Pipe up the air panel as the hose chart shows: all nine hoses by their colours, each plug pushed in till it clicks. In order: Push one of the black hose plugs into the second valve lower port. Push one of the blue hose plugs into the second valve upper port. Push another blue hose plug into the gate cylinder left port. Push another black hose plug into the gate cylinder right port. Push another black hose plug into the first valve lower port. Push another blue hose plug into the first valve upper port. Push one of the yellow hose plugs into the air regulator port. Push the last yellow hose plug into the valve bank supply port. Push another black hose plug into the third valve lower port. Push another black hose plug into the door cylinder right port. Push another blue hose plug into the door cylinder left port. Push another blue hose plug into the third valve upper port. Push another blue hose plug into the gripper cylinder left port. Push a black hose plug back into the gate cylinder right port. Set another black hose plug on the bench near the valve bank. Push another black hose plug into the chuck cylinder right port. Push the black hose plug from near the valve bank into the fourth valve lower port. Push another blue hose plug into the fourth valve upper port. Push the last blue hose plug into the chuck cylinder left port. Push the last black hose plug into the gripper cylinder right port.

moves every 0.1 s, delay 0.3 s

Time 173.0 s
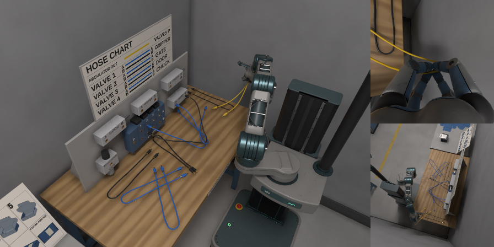C543 R603734599500581559592477531003t500490657i513500657m500511657r489500657e588671489

R486483475501483492500
R486487475501483492500
R485489475501483492500
R485489476502483493500
R485489476502483493500
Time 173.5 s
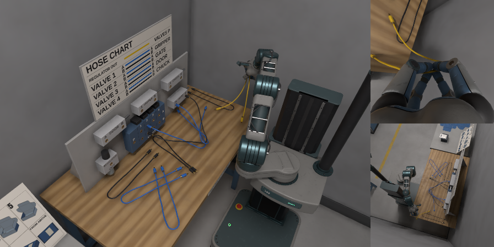C543 R596720583493580560572462558003t500490657i513500657m500511657r489500657e586664474

R485489476501483492500
R485489476501483492500e495488481
R485489476501483493500e494488481
R485489477501483493500e493490482
R486489476501483492500e494492482
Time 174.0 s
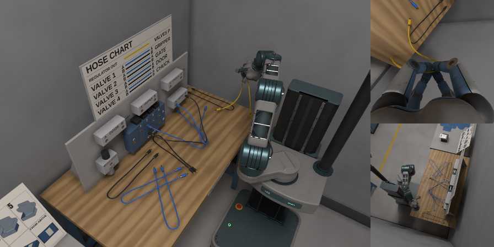C543 R588714571487579560547452574002t500490657i514500657m500511657r489500657e584658461

R485489476502483492500e495493482
R485489476502483493500e494494483
R485489476501483493500
R485489477501483492500
R486490476501483492500
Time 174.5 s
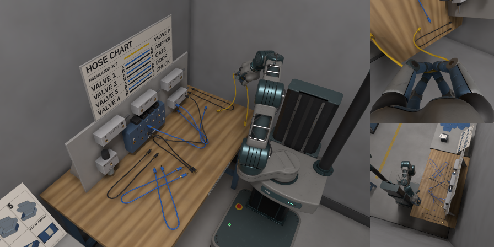C543 R579708557479579557511444582002t500490657i514500657m500511657r489500657e581654451

R486491476501483493500e493498487
R487495477502483493500
R488498479503484493500
R489501478503484493500
R490502478503483492500
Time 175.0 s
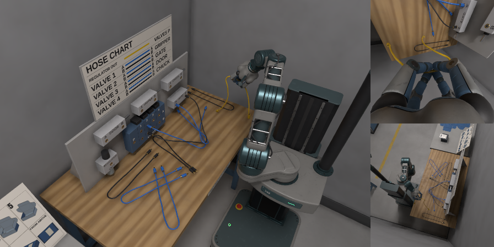C543 R571703544473581552477442578002t500490657i514500657m500511657r489500657e578653442

R490504479502483492500e492500487
R490503479503484493500
R490503479503484493500
R490503477503483492500
R490503478503483492500
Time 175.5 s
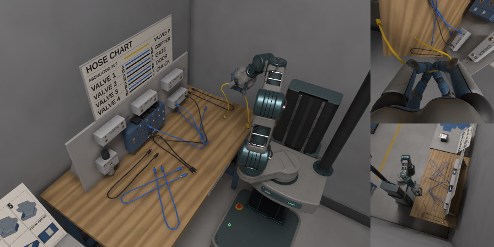C543 R566704533470582549449443564002t500490657i514500657m500511657r489500657e575652433

R490504479503484492500
R490504479503484493500
R490503478503483493500
R490503478503483492500
R490503479503484492500
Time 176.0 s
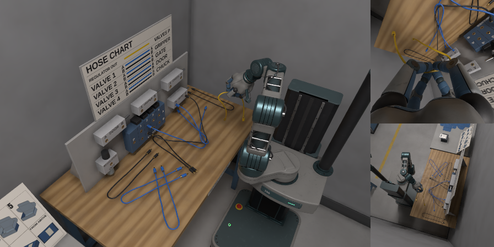C543 R560706520466583544423449538002t500490657i514500657m500511657r489500657e575653425

R490503479503484492500
R490503478503483492500
R490503478503483492500
R490503479503484493500
R490503479503484493500
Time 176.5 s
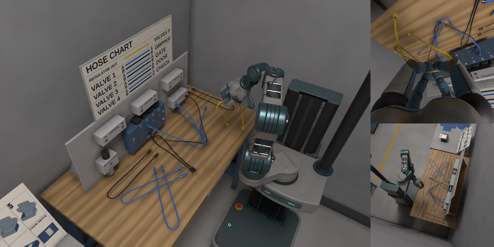C543 R554708508466586538409460509002t500490657i514500657m500511657r489500657e575654416

R491503481503485493500
R493502485502489495500
R495501490501493497500e499503494
R498501495500496498500
R499500499
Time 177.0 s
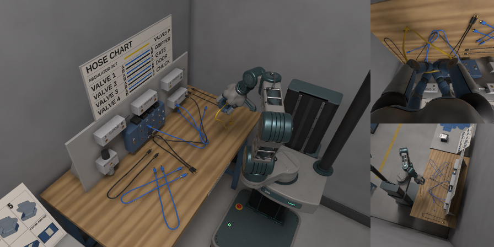C543 R550710498467588534406472481002t500490657i514500657m500511657r489500657e578655408

hold
hold
hold
hold
hold
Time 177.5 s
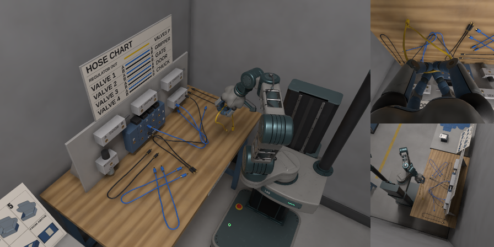C543 R549710497467588533406473478002t500490657i514500657m500511657r489500657e577656408

R500500500
hold
hold
hold
hold
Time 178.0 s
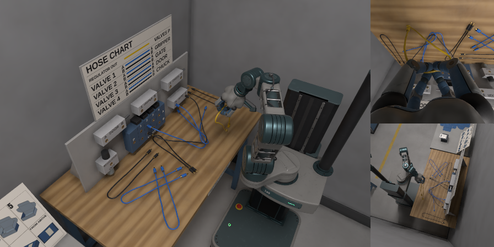C543 R549710497467588533406473478002t500490657i514500657m500511657r489500657e577656408

hold
hold
hold
hold
hold
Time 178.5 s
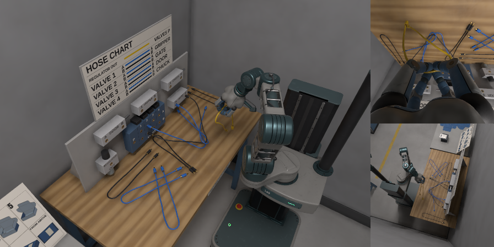C543 R549710497467588533406473478002t500490657i514500657m500511657r489500657e577656408

hold
hold
hold
hold
hold
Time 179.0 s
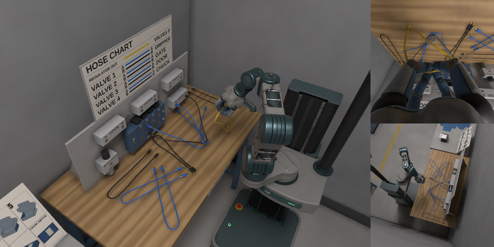C543 R549710497467588533406473478002t500490657i514500657m500511657r489500657e577656408

hold
hold
hold
hold
hold
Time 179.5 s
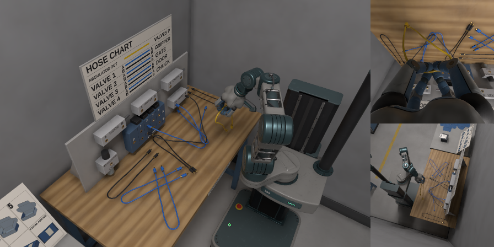C543 R549710497467588533406473478002t500490657i514500657m500511657r489500657e577656408

hold
hold
hold
hold
hold
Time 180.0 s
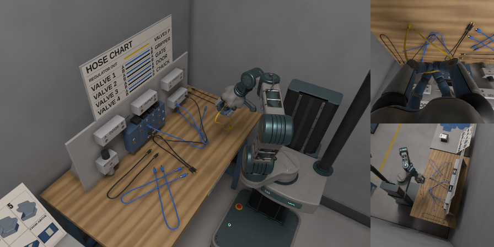C543 R549710497467588533406473478002t500490657i514500657m500511657r489500657e577656408

hold
hold
hold
hold
hold
